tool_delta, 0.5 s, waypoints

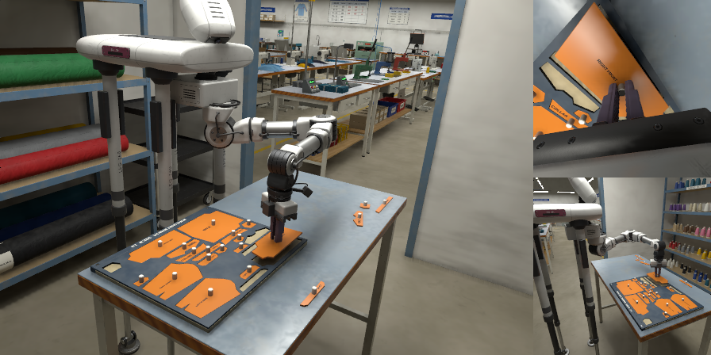R 59 565 1025, -1 100 -1, 56 0 -83, 11. Base. Camera 622, 2 35 94, 100 -6 0

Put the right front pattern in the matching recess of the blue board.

R500500517500500500489 B500500500
